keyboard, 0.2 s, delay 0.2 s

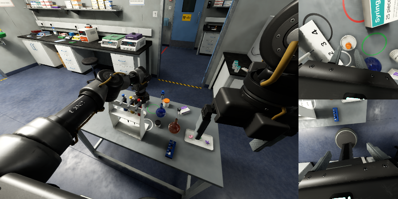R 173 231 125, 0 100 0, 97 0 -23, 110. L -58 594 573, 0 100 0, 89 0 46, 40. Camera 673, 0 67 75, 100 0 0

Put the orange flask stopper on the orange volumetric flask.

L> f8 x11
